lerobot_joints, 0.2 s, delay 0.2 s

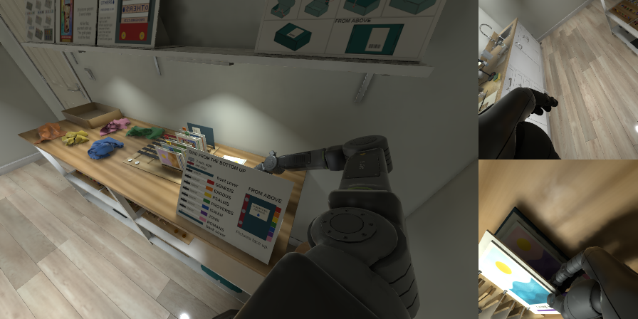R joints 56 81 -90 91 131 -14 122, 489 -440 67, 88 46 -9, -7 -6 -100, 0, tips 16 39 124, 24 55 126, 7 54 125, -10 43 56, -22 42 51. L joints 101 94 -61 141 83 -106 70, 277 380 343, 0 0 -100, -87 -50 0, 96, tips 15 12 123, 21 -106 124, 4 -106 125, -13 -107 122, -28 -104 102. Torso joints 375. Base. Head -43 39. Camera 53 -59 619, 57 -53 -62, -68 -73 0
{"right_j1.pos": 55.9, "right_j2.pos": 81.3, "right_j3.pos": -89.7, "right_j4.pos": 91.5, "right_j5.pos": 130.7, "right_j6.pos": -14.4, "right_j7.pos": 122.2, "right_grip.pos": 0, "right_thumb_x.pos": 16.1, "right_thumb_y.pos": 39.4, "right_thumb_z.pos": 124.3, "right_index_x.pos": 23.8, "right_index_y.pos": 54.8, "right_index_z.pos": 126.1, "right_middle_x.pos": 6.8, "right_middle_y.pos": 54.3, "right_middle_z.pos": 125.0, "right_ring_x.pos": -10.4, "right_ring_y.pos": 42.8, "right_ring_z.pos": 56.1, "right_little_x.pos": -22.1, "right_little_y.pos": 42.1, "right_little_z.pos": 50.8, "left_j1.pos": 100.5, "left_j2.pos": 93.6, "left_j3.pos": -61.2, "left_j4.pos": 140.8, "left_j5.pos": 83.4, "left_j6.pos": -105.6, "left_j7.pos": 70.5, "left_grip.pos": 100, "left_thumb_x.pos": 15.1, "left_thumb_y.pos": 12.0, "left_thumb_z.pos": 123.1, "left_index_x.pos": 21.1, "left_index_y.pos": -105.7, "left_index_z.pos": 124.2, "left_middle_x.pos": 4.0, "left_middle_y.pos": -106.2, "left_middle_z.pos": 125.3, "left_ring_x.pos": -12.5, "left_ring_y.pos": -106.9, "left_ring_z.pos": 121.5, "left_little_x.pos": -28.1, "left_little_y.pos": -104.4, "left_little_z.pos": 102.2, "t1.pos": 374.8, "forward.pos": 0.0, "left.pos": 0.0, "turn_left.pos": 0.0, "pan.pos": -43.2, "tilt.pos": 38.5}

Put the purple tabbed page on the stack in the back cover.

{"right_j1.pos": 54.4, "right_j2.pos": 80.9, "right_j3.pos": -88.9, "right_j4.pos": 91.0, "right_j5.pos": 132.6, "right_j6.pos": -14.0, "right_j7.pos": 119.9, "right_grip.pos": 0, "right_thumb_x.pos": 18.4, "right_thumb_y.pos": 59.6, "right_thumb_z.pos": 116.3, "right_index_x.pos": 21.1, "right_index_y.pos": 43.0, "right_index_z.pos": 121.6, "right_middle_x.pos": 5.5, "right_middle_y.pos": 46.9, "right_middle_z.pos": 120.5, "right_ring_x.pos": -10.6, "right_ring_y.pos": 43.1, "right_ring_z.pos": 56.0, "right_little_x.pos": -21.4, "right_little_y.pos": 41.3, "right_little_z.pos": 51.5, "left_j1.pos": 100.5, "left_j2.pos": 93.6, "left_j3.pos": -61.2, "left_j4.pos": 140.8, "left_j5.pos": 83.4, "left_j6.pos": -105.6, "left_j7.pos": 70.5, "left_grip.pos": 100, "left_thumb_x.pos": 15.1, "left_thumb_y.pos": 12.0, "left_thumb_z.pos": 123.1, "left_index_x.pos": 21.1, "left_index_y.pos": -105.6, "left_index_z.pos": 124.2, "left_middle_x.pos": 4.0, "left_middle_y.pos": -106.2, "left_middle_z.pos": 125.3, "left_ring_x.pos": -12.5, "left_ring_y.pos": -106.9, "left_ring_z.pos": 121.5, "left_little_x.pos": -28.1, "left_little_y.pos": -104.4, "left_little_z.pos": 102.2, "t1.pos": 374.8, "forward.pos": 0.1, "left.pos": 0.0, "turn_left.pos": 0.0, "pan.pos": -43.0, "tilt.pos": 38.5}
